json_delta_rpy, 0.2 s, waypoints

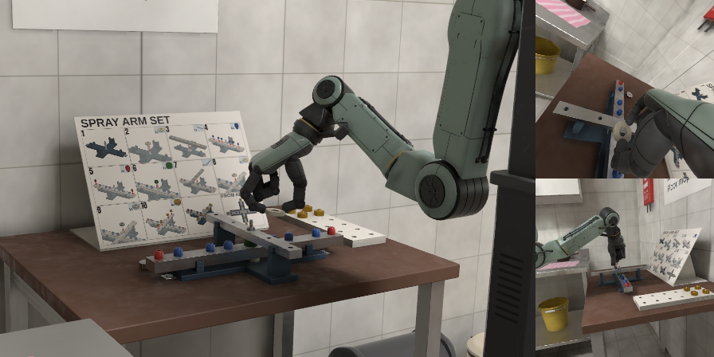R 469 147 109, -1 -1 -100, 34 94 -1, 17, tips 23 31 129, 23 81 130, 8 53 76, -13 51 68. Base. Camera -860 998 487, 83 -52 -19, -53 -85 3

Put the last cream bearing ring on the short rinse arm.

{"arm": {"position": {"x": 22.0, "y": 33.1, "z": 12.2}, "rotation": {"roll": 0.6, "pitch": -0.2, "yaw": -0.8}, "grip": 0.02, "thumb": {"thumb_x": 0.0, "thumb_y": 6.9, "thumb_z": -2.6}, "index": {"index_x": 0.9, "index_y": -6.0, "index_z": -2.2}, "middle": {"middle_x": 0.0, "middle_y": -0.4, "middle_z": 0.2}, "ring": {"ring_x": 0.0, "ring_y": -0.4, "ring_z": 0.4}}, "base": {"forward": -0.6, "left": 0.0, "turn_left": 0.0}}
